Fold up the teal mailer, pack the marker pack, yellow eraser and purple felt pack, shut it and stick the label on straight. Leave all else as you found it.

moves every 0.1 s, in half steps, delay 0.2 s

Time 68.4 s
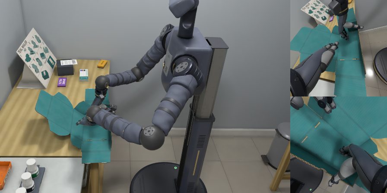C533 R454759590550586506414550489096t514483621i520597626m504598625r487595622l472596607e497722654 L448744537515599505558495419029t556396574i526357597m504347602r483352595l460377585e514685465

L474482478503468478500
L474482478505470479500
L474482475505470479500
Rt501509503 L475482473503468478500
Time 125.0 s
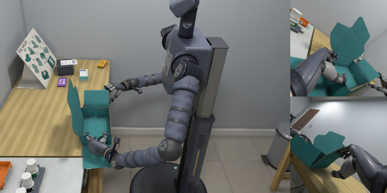C533 R456747619442552437465415461057t515511625i521583626m504583625r488583622l473582611e565725674 L449750542485510598599510514041t521491622i515413625m506456574r490460566l479461560e533702468

R494482455505486496500e462492532
R496492473 Lt474509496
Lt474508496
R495502497 Lt475508497
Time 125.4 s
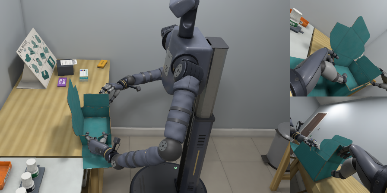C533 R456741608451557434467418454057t515511625i521582626m504583625r488583622l473582611e557723681 L449750542485510598599510514041t521491621i515413625m506457574r490460566l479461560e533702468

hold
Lt475509497
Ri501502499 Lt474509496m500499500
hold
Ri501503500
hold
Lt476509497
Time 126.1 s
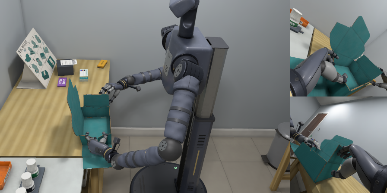C533 R456741607451557434467418454057t515511625i521582625m504583625r488583622l473582611e556723682 L449750542485510598599510514042t521492622i515413625m506456574r490460566l479461560e533702468

Ri500502500 Lt474509496
R496504499
R496510499 L511538502498500496500
R495516497 L512538503
R495518489498498499500 L515540503496500495500t477509497
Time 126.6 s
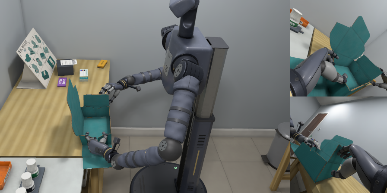C533 R456742608451557434467418454058t515511625i521584625m504583625r488583622l473582611e556723682 L449750542485510598599510514042t521492622i515413625m506456574r490460566l479461560e533702468

R493518481498492499500 L516540501497500493500t475510496
R486516474501482498500i500500501 Lt476510497
R481514470504472498500 Lt477511497
R477512473507466497500i500499500 Lt476511496
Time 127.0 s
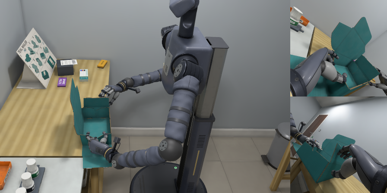C533 R456745605454556431469417453058t515511625i521585625m504583625r488583622l473582611e555725679 L450751542486510599599508514040t521489622i515414625m506456574r490460566l479461560e533702468

R479512478509464497500i500499500 Lt476510496m500501501
R478512483512464496500i500499500e409486523 Lt478512497
R478510485515466496500 L510538500t478511497
R477510487518468495500 Lt477511497
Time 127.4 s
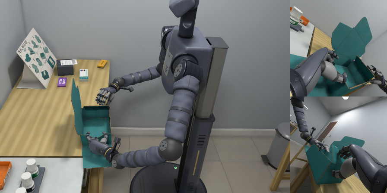C533 R453747600473560425481420443058t515511625i521583625m504583625r488583622l473582611e539725682 L450751542486510599599508514039t521489622i515414625m506457574r490460566l479461560e533702467

R478510485521468495500
R480510487527472496500
R483510489531478497500 Lm500499500
R485508490533482498500
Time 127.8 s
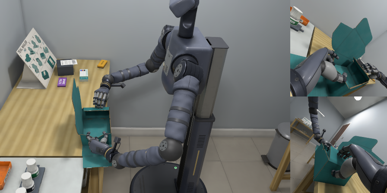C533 R450749598493570429494429430058t515511625i521583626m504583625r488583622l473582611e521721684 L450751542486510599599508514038t521489622i515414625m506457575r490460566l479461560e533702467

R486508488534484499500
R488508489536486500500 Lt476511496
R491510492536490500500
R493510493538494501500i501499500 Li494496499
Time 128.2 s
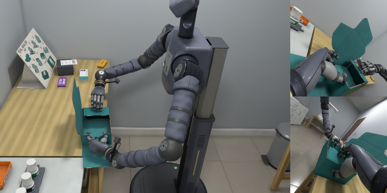C533 R448751597502585448505448415058t515511625i521583626m504583625r488583622l473582611e508715685 L450751542486509599599508514038t521488622i515414625m506456574r490460566l479461560e533702467

R494508494538496501500i501499499
R493506496532496502500
R493508496528498502500i500500499
R495506497516498501500 Lt475511496i495496499
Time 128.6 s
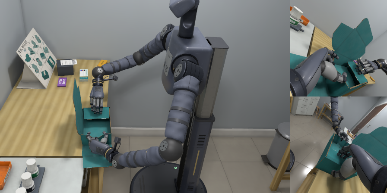C533 R447752597502596473509473404057t515511625i522582625m504583625r488583622l473582611e499709685 L451751542486509599599508514038t521488621i515414626m506456574r490460566l479461560e534702467

R495504497507500500500i499501501m500499501 Lt476511497
Lt475511497m499500501
hold
Li495495499
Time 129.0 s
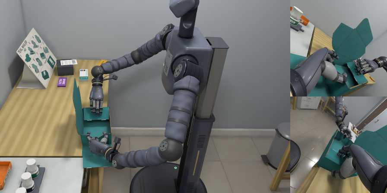C533 R447752597501599483510483402058t515511625i521583625m504583625r488583622l473582611e495707684 L451751542486509599599508514038t521489622i515414626m506456574r490460566l479461560e534702467

hold
Lt474510496
hold
hold
Rm499499500 Lt477496498i506504500
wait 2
Li501502500
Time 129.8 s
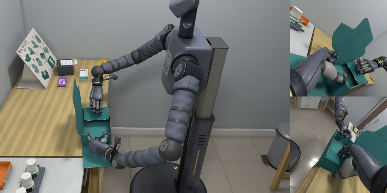C533 R447752597501599483510483402058t515511625i521583626m504583626r488583622l473582611e495707684 L451751542486509599599507514037t521488622i516414626m505456574r490460566l479461560e534702467

R496504499m500499499 Li501502500
Li502503500
hold
hold
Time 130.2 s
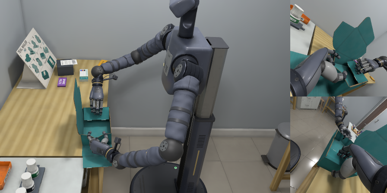C533 R447752597501598483510483402058t515511625i521583626m503583626r488583622l473582611e495707684 L451752543486509599599506514033t524484623i522417626m505456575r490460566l479461560e534702467

Rm500498500 Li501502500
Li502502500
Ri500499499m501497500 Li502503499
hold
hold
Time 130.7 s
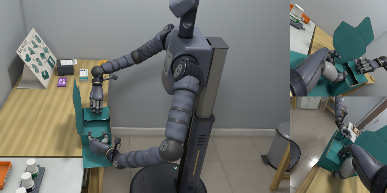C533 R447753597501598483510483402058t515511625i521583626m504584625r488583622l473582611e495707684 L451752543486509599599505514031t524484623i525420626m505456575r490460566l479461560e534702467

L502532497495500497500
Ri500500501m500497500 L503536495497500491500
hold
hold
hold
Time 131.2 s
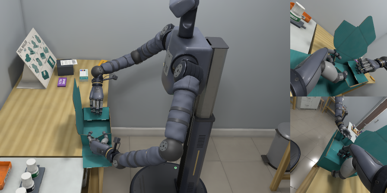C533 R447752597501598483510483402058t515511625i521583625m504584625r488583622l473582611e495707684 L451752543486509599599501514031t525485623i526422625m505456575r490460566l479461560e534701467

Rm500497500
hold
Ri500501499
Rm500497500
hold
Rm500496500
Ri500500501
R496506499t500504500i500495501m500498500r500496500l499504498
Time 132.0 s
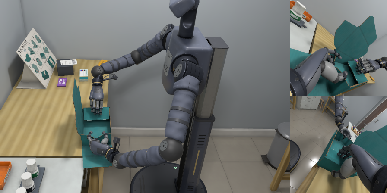C533 R447752597501598483510483402058t515511625i521583625m504583625r488583622l473582611e495707684 L451752543486509599599500514031t525485623i527422625m505456575r490460566l479461560e534701467

R495512497506500499500t500505500m500499500r500495500l499503498
R496520492510498500500m500500499r500495500l499503498
R494528491512498501500t500504500i500501500m500501500r500495500l499503498 L502532497
R496532492512500501500t500504500r500494500l499504498
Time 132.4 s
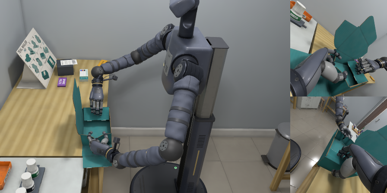C533 R447754596501599485511485402052t515514625i521580626m504582625r488579622l473582611e495707684 L451752543486509599599500514031t525485623i527422625m505456575r490460566l479461560e534701467

R497532493513500502500t500504500r500499500l499504498e491498489
R497530493513500502500t500504500l499508498e488498489
R495522497513500499500t500504500
R494514501513502499500t500504500
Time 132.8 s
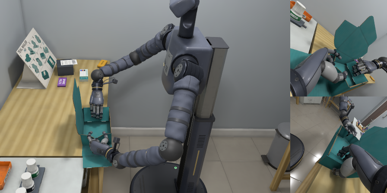C533 R447759595500600493511493401049t515518625i521581626m504583625r487576622l473583611e493708681 L451752543486509599599500514031t525485623i527422625m505456575r490460566l479461560e533701467

R495506504t500505499i500497500m500498500
R495504504t500506499i500495500m500497500r500499500
R494502506
R494500506t500505499i500496499m500497499
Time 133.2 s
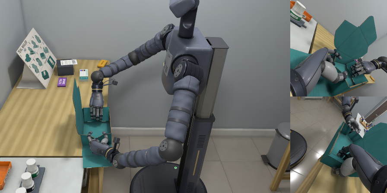C533 R447761596500600500511500401044t515523624i521580626m504583625r488578622l472590609e491707680 L451752543486509599599500514031t525485623i527422625m505456575r490460566l479461560e533701467

R494500506i500495499m500497499r500498499
R496500507t500503499
R496500507
R494500506t500502500
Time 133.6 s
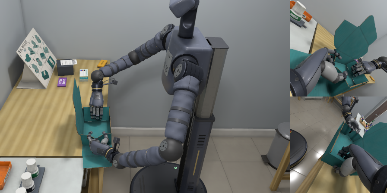C533 R447761597500600500511500401036t515527623i521577625m504579625r488577622l472590609e491707680 L451752543486509599599500514031t525485623i527422625m505456575r490460566l479461560e533701467

R495500504
Rm500499500
R496500499t500501500i500496500m500498500
R497498498
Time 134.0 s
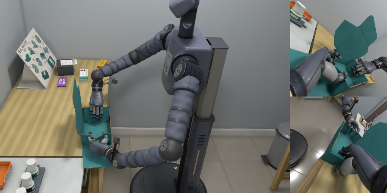C533 R447760598500600500511500401034t515529623i521577625m504579625r488577621l472590609e492707681 L451752543486509599599500514031t525485623i527422625m505456575r490460566l479461560e533701467

R496496499t500501500
R496498499t500501500i500496500
R496498499t500501500m500498500
Rt500501500i500496499
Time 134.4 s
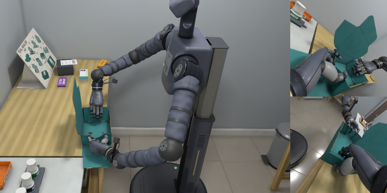C533 R447760598500600500511500401032t516530623i521576625m504577625r488576621l472590609e492706682 L451752543486509599599500514031t525485623i527422625m505456575r490460566l479461560e533701467

Rt500501500i500496499
Rt500501500i500496499m500498500
L496502499500500500500
Rt500501500
Ri500496500
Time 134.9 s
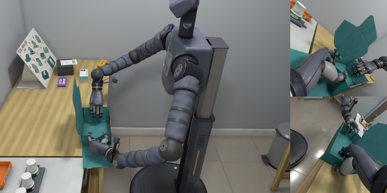C533 R447759598500600500511500401029t516531623i521575625m504576625r488576621l472590609e492706682 L451752543486509599599500514031t525485623i527422625m505456575r490460566l479461560e533701467

Rt500502500i500496500m500498500
Rt500504499i499495500
Rt500505499i499494499m500497500
Rt500506498i500493499m500497499
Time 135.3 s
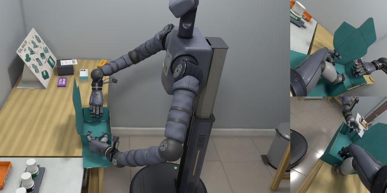C533 R447759598500600500511500401028t516532623i521574625m504575625r488576621l472590609e492706682 L450751543486508599599499514034t516488623i526422625m505456575r490460566l479461560e534700466

Rt500507498i500493499m500496499r500499500
Rt500508498i500493499
Rt501509498m500497500
Rt501510497i500493499m500497500r500499500 L502524497
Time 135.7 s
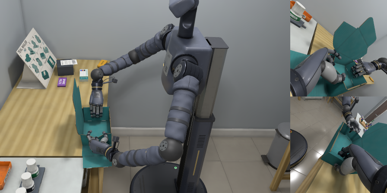C533 R447759599500600500511500401023t516534623i521571625m504573624r488576621l472590609e492706682 L450751543486508599599499514034t516488623i526422625m505456575r490460566l479461560e534700466

Rt501511496i500493498 L505538496493500503500
R499500497t501512496i500493498m500497499r500498500 L508546496
R499498497t501513495i499493498m500497499 L508542496
Rt501513495i499493498r500498500
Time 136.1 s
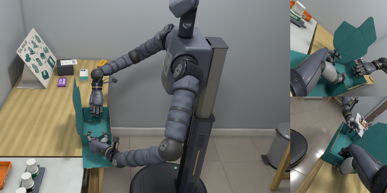C533 R447759599500600500510500401018t516536622i521568625m504570625r488575621l472590609e492706682 L451751543486509599599499514033t520487623i526422625m505456575r490460566l479461560e534701467

R497498493t502513495r500498500l500499500
Rt502514495i500493498m500498500
Rt502515495r500498500
Rt502516494i500493498m500498499r500498500l500498500
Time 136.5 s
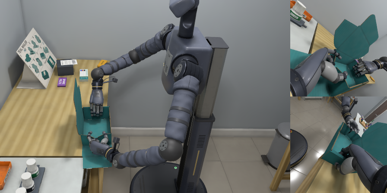C533 R447759599500600500510500401012t515539622i520565624m504567624r488572621l472590609e492706682 L451753543486509599599500514032t525486623i527422625m505456575r490460566l479461560e533701467

Rt502517493i500492498m500497499r500498500
Rt503518492i500491497r500498500
Rt503519492i500491498r500498500l500498500
Rt503520491i500490497m500497499r500497500
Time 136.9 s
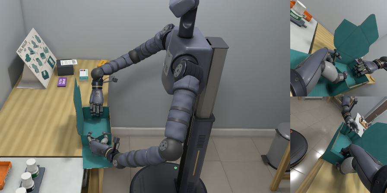C533 R447758599500600500510500401010t515540622i521564624m504566623r488570621l472587609e492706682 L451753543486509599599500514032t525486623i527422625m505456575r490460566l479461560e533701467

Rt503521491m500497499
Rt503521490i499489497m500496499r500497500l500498500
Rt503521490i499490497
Rt503521490r500497500
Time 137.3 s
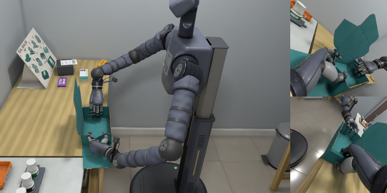C533 R447758600500600500510500401008t516541622i521562624m504564623r488567621l472585609e492706682 L451753543486509599599500514032t525486623i527422625m505456575r490460566l479461560e533701467

Rm500498500l500498500
R498500489r500498500
R500496490i500491497r500498500
R500494490t503521490m500497499r500497499l500498500
hold
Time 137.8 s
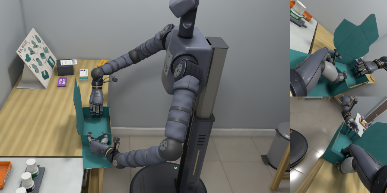C533 R447758600500600500510500401005t515542621i521561624m504562623r488564621l472582609e492706682 L451753543486509599599500514032t525486623i527422625m505456575r490460566l479461560e533701467

hold
Rr500498500l500498500
hold
hold
Rt503521491r500497499l500498500
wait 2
R498512492m500497498l500498500
